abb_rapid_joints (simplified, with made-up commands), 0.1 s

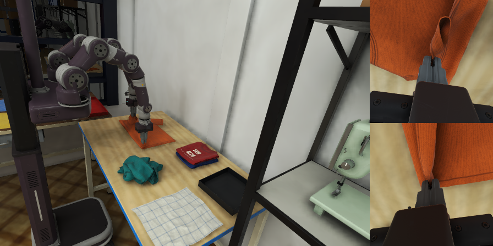R joints -7 42 57 65 1 16 -83, 426 -141 45, 0 0 -100, 100 -1 0, 4. L joints -3 52 28 77 0 23 -88, 485 163 90, 0 0 -100, -100 1 0, 5. Torso joints 837. Base. Camera -83 -1191 711, 56 72 -41, 82 -57 11
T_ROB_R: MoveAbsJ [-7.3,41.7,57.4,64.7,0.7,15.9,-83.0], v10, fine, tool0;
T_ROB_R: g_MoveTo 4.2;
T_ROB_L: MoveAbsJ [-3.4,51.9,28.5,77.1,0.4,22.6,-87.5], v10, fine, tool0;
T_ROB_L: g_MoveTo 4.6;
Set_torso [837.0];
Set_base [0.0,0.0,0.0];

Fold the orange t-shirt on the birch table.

T_ROB_R: MoveAbsJ [-7.3,42.5,57.1,64.0,0.6,16.2,-83.0], v40, fine, tool0;
T_ROB_R: g_MoveTo 0.0;
T_ROB_L: MoveAbsJ [-3.3,54.0,27.7,75.0,0.3,23.3,-87.6], v100, fine, tool0;
T_ROB_L: g_MoveTo 6.1;
Set_base [0.1,0.0,0.0];
